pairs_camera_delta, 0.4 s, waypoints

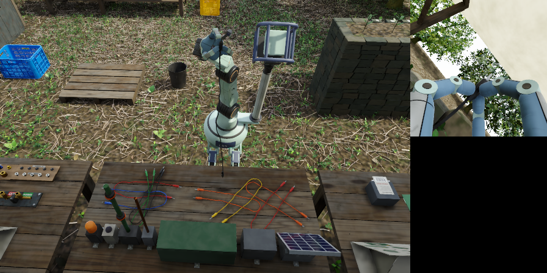R 52 -307 919, 25 27 -93, -90 -30 -33, 9, tips 0 -14 132, 9 5 130, -11 6 133. Base. Camera 1359, 0 -67 -74

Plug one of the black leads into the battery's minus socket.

position x=-1 y=+0 z=+0 rotation rx=-0.1 ry=+0.1 rz=-0.1 grip=-9 thumb thumb_x=+0 thumb_y=+5 thumb_z=-3 index index_x=-1 index_y=-1 index_z=+0 middle middle_x=+5 middle_y=-6 middle_z=-4 | base forward=-3 left=+16 turn_left=+0.0
